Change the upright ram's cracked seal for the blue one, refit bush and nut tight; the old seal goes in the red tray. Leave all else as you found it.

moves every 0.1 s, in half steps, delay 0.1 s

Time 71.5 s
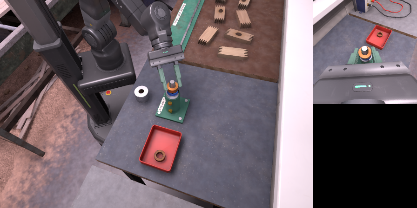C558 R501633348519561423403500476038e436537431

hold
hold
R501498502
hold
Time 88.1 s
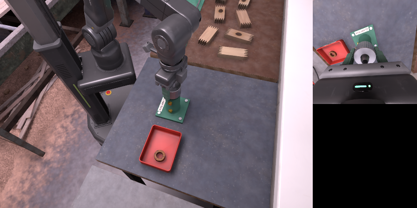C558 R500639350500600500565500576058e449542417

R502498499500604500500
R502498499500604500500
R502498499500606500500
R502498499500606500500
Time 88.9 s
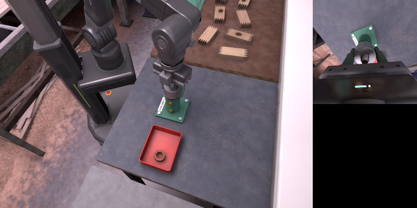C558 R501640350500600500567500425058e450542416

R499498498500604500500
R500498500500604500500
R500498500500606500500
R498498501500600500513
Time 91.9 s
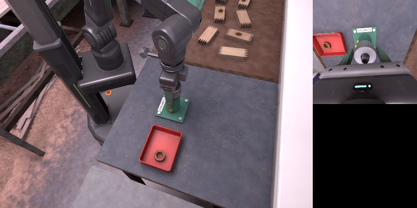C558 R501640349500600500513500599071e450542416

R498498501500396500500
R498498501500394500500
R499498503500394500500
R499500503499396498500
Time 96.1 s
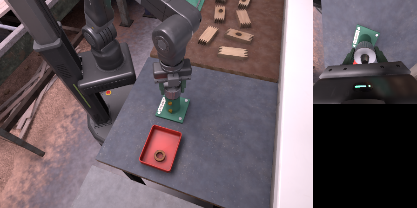C558 R501640350500600500600500497058e450542416

R500496500500606500500
R500496500500606500500
R500496500500606500500
R500496500500606500500
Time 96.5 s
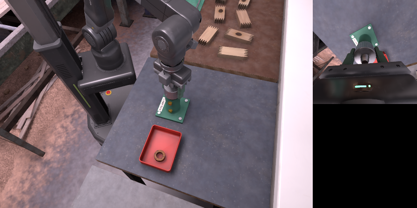C558 R501640350500600500567500426058e450542416

R500496500500606500500
R498496501500606500500
R498496501500598500513
R498496501500570500500
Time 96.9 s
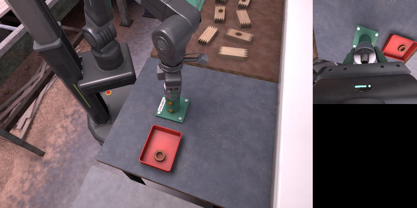C558 R501640349500600500493500400058e450542416

R498496501500538500500
R498496501500516500500
R499498503
hold
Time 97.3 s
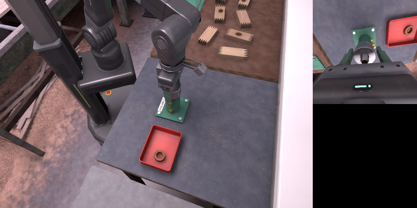C558 R501640349501600500458500409071e449542416

hold
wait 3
R498498501500456500500
R498498501500410500500
R499498503500396500500
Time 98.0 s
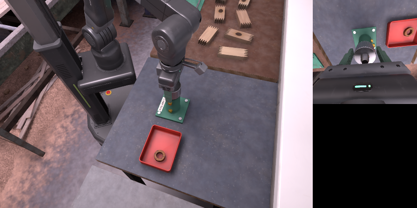C558 R501640349500600500471500404071e450542416

R499500503500396500500
R498500501500394500500
R498498501500394500500
R499498503500394500500
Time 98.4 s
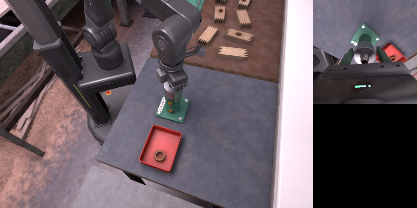C558 R501640349500600500548500413071e450542416

R499498503500394500500
R498500501500396500500
R498500501500396500500
R499498503500394500500
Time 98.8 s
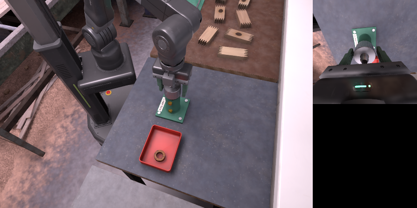C558 R501640349500600500599500484071e450542416

R499498503500394500500
R498498501500396500500
R498500501500400500475
R499498503500430500500
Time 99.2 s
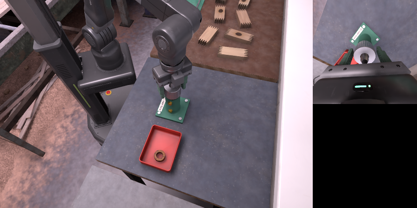C558 R501640349500600500581500559071e450542416

R499498503500462500500
R500498500500484500500
hold
hold
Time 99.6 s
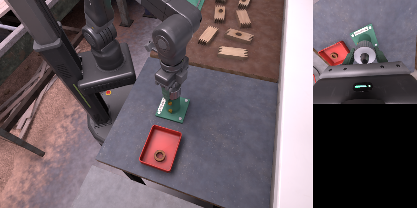C558 R501640349499600500562500578058e450542416

hold
hold
R499500503500546500500
R499500503500592500500
R499500503500608500500
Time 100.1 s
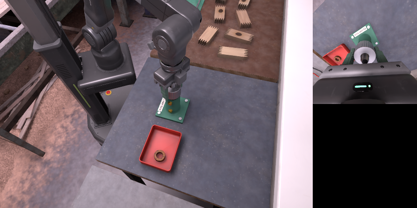C558 R501640349499600500579500562058e450542416

R501500502500608500500
R501500502500606500500
R501500502500606500500
R501500502500608500500
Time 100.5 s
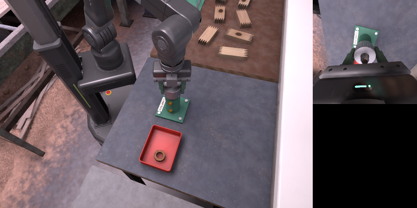C558 R501640349500600500599500485058e450542416

R501500502500604500500
R501500502500580500500
R501500502500554500500
R501500502500544500500
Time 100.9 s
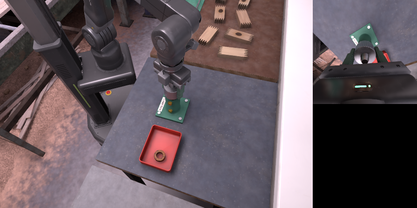C558 R501640349500600500568500426058e450542416

R501500502500542500500
R501500502500542500500
R501500502500542500500
R501500502500542500500
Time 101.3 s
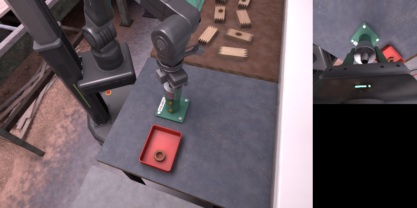C558 R501640349500600500542500409058e450542416

R501500502500540500500
R498500501500532500500
R498500501501524502500
R498500501501518502500
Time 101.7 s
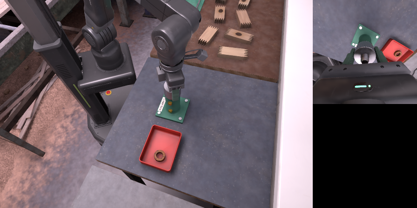C558 R501640349501600500519500402057e449542416

R498500501500516500500
R499498503500500500500
hold
hold
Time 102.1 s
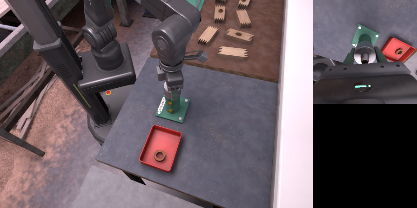C558 R501640349500600500515500401057e450542416

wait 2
R498498501500514500500
R498498501500530500500
R498498501500538500500
R499498503500538500500
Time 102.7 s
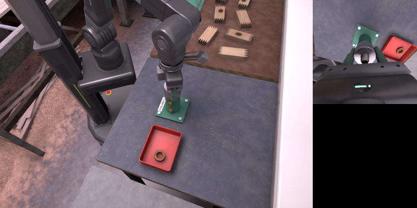C558 R501640349500600500507500400058e450542416

R499500503500524500500
hold
hold
R499500503500504500522
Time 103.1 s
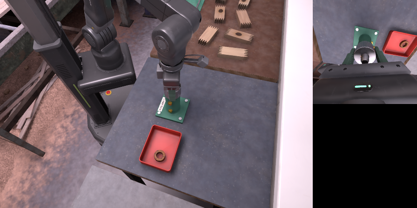C558 R501640349500600500491500400058e450542416

hold
hold
R498498501
R498496501
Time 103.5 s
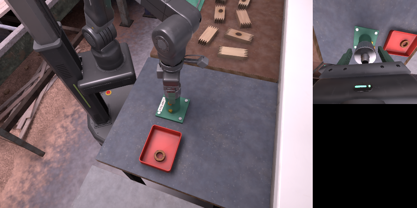C558 R501640350500600500490500400080e450542416

R498484501
R499470503499500498500
R500454504498500485500
R501444506498500471500
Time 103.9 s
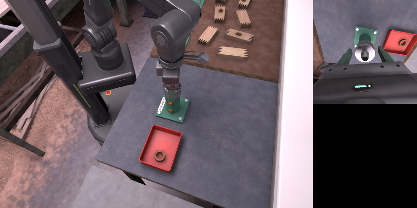C558 R501636350502600500490500401080e448542418

R497438511498500467500
R494440517497500465500
R489444522497500465500
R487444526498500464500
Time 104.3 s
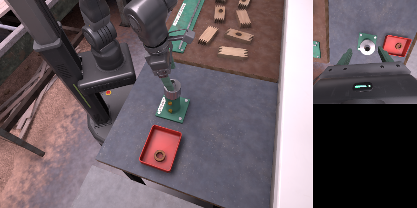C558 R500621353531595497490500401080e433537429

R483448530498500464500
R479452532497500465500
R477456536497500465500
R476460539498500467500
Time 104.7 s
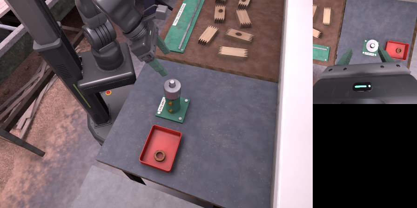C558 R496612359552585495490500401080e424535438

R473466542498500467500
R470474542498498467500
R474484535498498471500
R482494526500500479500
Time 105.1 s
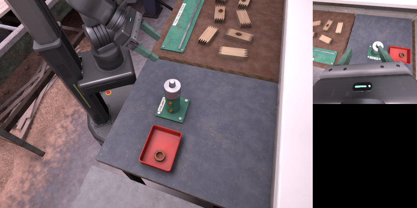C558 R490605368573568493490501400080e413537455

R492498514
R497500506501500497500
hold
hold
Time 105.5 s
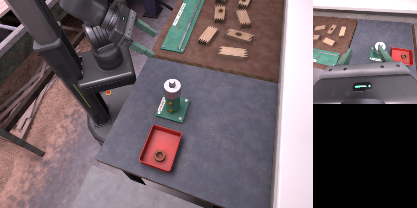C558 R488605370577564493490501400080e413537458

hold
hold
R503500501
R502502499
R502502499
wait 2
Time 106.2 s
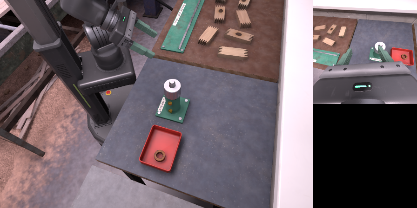C558 R489605370576564494490502400080e413537457

hold
hold
hold
hold
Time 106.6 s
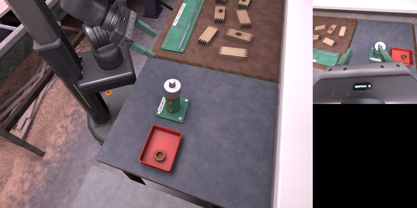C558 R489605370576564493490502400080e413537457

hold
hold
